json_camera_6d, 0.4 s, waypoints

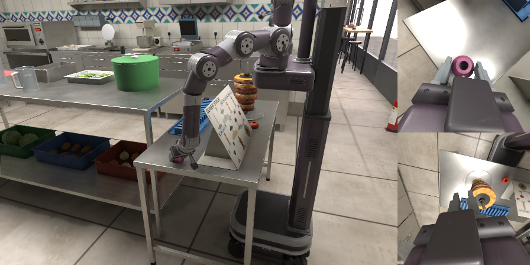R 460 -574 1632, 3 87 49, 4 49 -87, 21. L -96 109 1207, -29 37 88, 91 -19 37, 56. Base. Camera 1328, -3 -91 -41
{"right": {"position": [0.460, -0.574, 1.632], "rotation": [0.998, -0.052, 0.021, 0.044, 0.485, -0.873], "gripper": 0.021}, "left": {"position": [-0.096, 0.109, 1.207], "rotation": [-0.310, -0.909, 0.279, 0.907, -0.194, 0.374], "gripper": 0.056}, "base": [0.000, 0.000, 0.000]}

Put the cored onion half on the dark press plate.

{"right": {"position": [0.460, -0.574, 1.632], "rotation": [0.998, -0.051, 0.022, 0.044, 0.485, -0.874], "gripper": 0.021}, "left": {"position": [-0.067, -0.011, 1.263], "rotation": [-0.170, -0.927, 0.334, 0.985, -0.148, 0.090], "gripper": 0.054}, "base": [0.000, 0.000, 0.000]}
